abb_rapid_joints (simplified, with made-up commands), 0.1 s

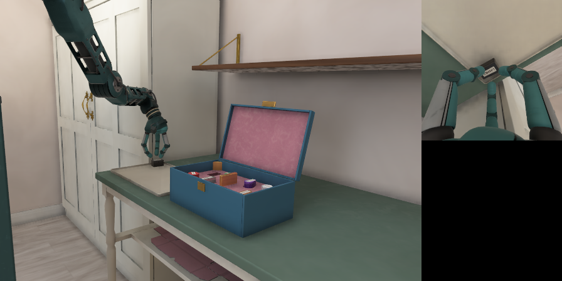R joints -40 33 54 -36 -92 -77, 479 253 59, 1 7 -100, -47 88 5, 31, tips 0 -24 152, 21 12 152, -20 12 153. Torso joints 719. Base. Camera -91 -983 349, 56 81 -17, 83 -56 2
MoveAbsJ [-39.5,32.5,53.9,-36.4,-92.4,-77.4], v10, fine, tool0;
g_MoveTo 31.1;
Set_thumb [0.0,-24.1,152.3];
Set_index [20.7,12.0,152.2];
Set_middle [-20.4,11.8,152.7];
Set_torso [718.9];
Set_base [0.0,0.0,0.0];

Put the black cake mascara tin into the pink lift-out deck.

MoveAbsJ [-39.3,33.4,50.8,-36.2,-90.5,-76.9], v150, fine, tool0;
g_MoveTo 37.1;
Set_thumb [0.0,-27.1,152.3];
Set_index [23.7,14.0,152.2];
Set_middle [-23.4,13.8,152.7];
